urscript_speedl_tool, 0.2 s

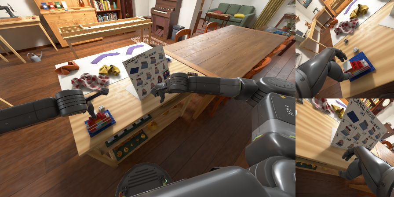R 74 454 401, 0 100 0, -39 0 92, 42, tips 15 18 124, 24 75 126, 6 75 125, -10 40 66, -21 39 60. L -280 434 279, 0 100 0, 62 -1 -78, 47, tips 15 -16 124, 24 -78 126, 6 -78 126, -10 -40 66, -22 -39 60. Base. Head -13 46. Camera 587, 1 75 66, 100 -1 0

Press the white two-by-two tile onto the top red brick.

speedl(in_tool([0.000, 0.000, 0.000, 0.00, 0.00, 0.00]), a=5) # right
rq_move(144) # right
set_thumb([0.000, 0.000, 0.000]) # right
set_index([0.000, 0.000, 0.000]) # right
set_middle([0.000, 0.000, 0.000]) # right
set_ring([0.000, 0.000, 0.000]) # right
set_little([0.000, 0.000, 0.000]) # right
speedl(in_tool([0.000, 0.000, 0.010, 0.00, 0.00, 0.00]), a=5) # left
rq_move(150) # left
set_thumb([-0.001, -0.028, 0.000]) # left
set_index([0.000, 0.027, 0.000]) # left
set_middle([0.000, 0.027, 0.000]) # left
set_ring([0.000, 0.000, 0.000]) # left
set_little([0.000, 0.000, 0.000]) # left
set_base([0.000, 0.000, 0.00])
set_head([0.00, 0.00])
